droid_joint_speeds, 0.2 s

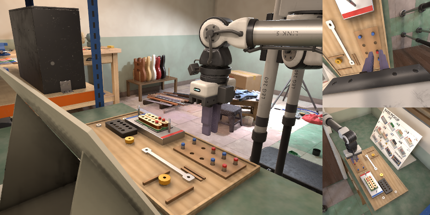R joints -57 98 85 132 80 88 15, 588 -61 76, 0 0 -100, -100 2 0, 16. Torso joints 647. Camera 1039 274 316, -62 -71 -32, -76 65 1

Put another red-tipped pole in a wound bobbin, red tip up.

[-0.13, -0.11, 0.24, 0.06, 0.24, -0.11, 0.09, 0.86, 0.000]
